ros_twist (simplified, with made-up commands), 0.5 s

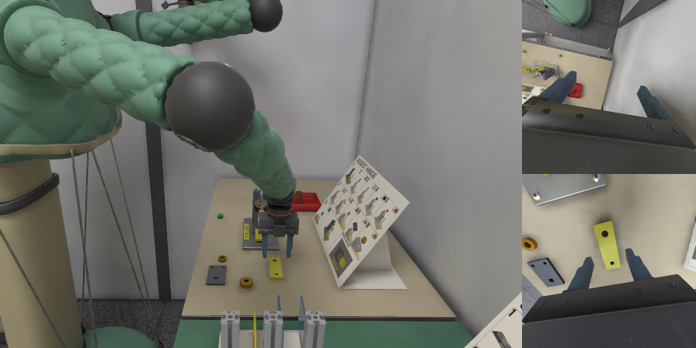R 666 -130 58, 0 0 -100, 100 2 0, 58. L 301 576 641, 0 0 -100, 0 100 0, 110. Base. Camera 586 -992 602, 3 94 -33, 100 -2 3

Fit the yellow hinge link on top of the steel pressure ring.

right_twist: {linear: {x: -0.002, y: 0.001, z: -0.046}, angular: {x: 0.00, y: 0.00, z: 0.00}}
right_gripper: {position: 0.058}
left_twist: {linear: {x: 0.000, y: 0.000, z: 0.000}, angular: {x: 0.00, y: 0.00, z: 0.00}}
left_gripper: {position: 0.110}
cmd_vel: {linear: {x: 0.000, y: 0.000}, angular: {z: 0.000}}
